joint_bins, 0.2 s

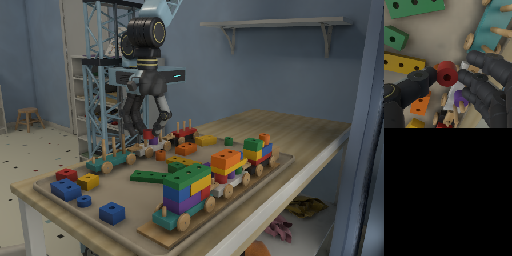R joints 8 44 -47 112 46 44 85, 501 -423 121, 0 -1 -100, -97 -22 0, 26, tips 0 -27 176, 30 34 178, 0 22 179, -30 34 178. Torso joints 485. Base. Camera 1096 -1063 357, -54 80 -26, 82 57 2

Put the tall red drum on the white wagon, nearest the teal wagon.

117 119 117 150 136 122 150 19 128 128 128 128 128 128 128 128 128 128 128 128 128 128 128 128
